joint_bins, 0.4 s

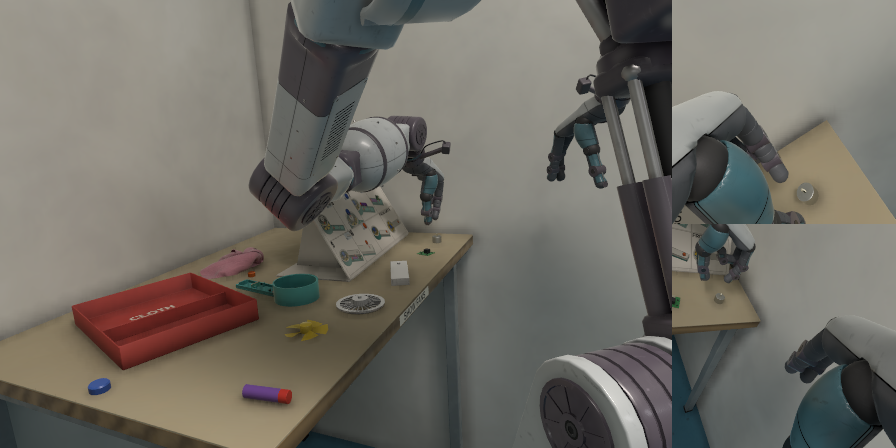R joints 11 34 10 138 32 -93 19, 496 -339 188, 0 0 -100, 100 0 0, 119, tips 21 -14 152, 30 130 154, 6 130 155. L joints 64 11 -54 78 37 -64 9, 784 -129 80, 0 1 -100, -76 65 1, 19, tips 21 -30 153, 23 -85 154, 9 -55 93. Torso joints 524. Base. Camera -432 378 358, 96 -20 -21, -22 -97 -8

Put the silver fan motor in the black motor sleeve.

128 128 128 128 128 128 128 255 128 128 128 128 128 128 128 128 128 134 125 125 113 143 137 109 41 128 128 128 128 128 128 128 128 128 128 128 128 128
